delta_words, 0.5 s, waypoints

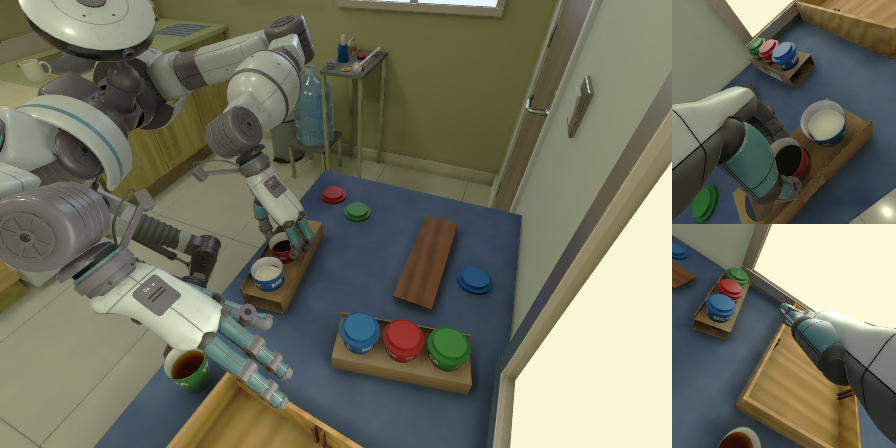R -192 462 241, 1 100 -1, 89 -1 -45, 35, tips 73 128 92, 37 177 120, 7 189 126. L -134 549 548, -5 100 5, -83 -7 56, 54, tips 21 -20 153, 30 -95 154, 6 -94 154. Camera 631, -2 67 74, 100 3 0

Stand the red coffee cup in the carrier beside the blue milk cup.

R right 0 open 84t453362562i493454533m499443528 L down 2 tipaway 0 close 15t501492499i500506499m500502499
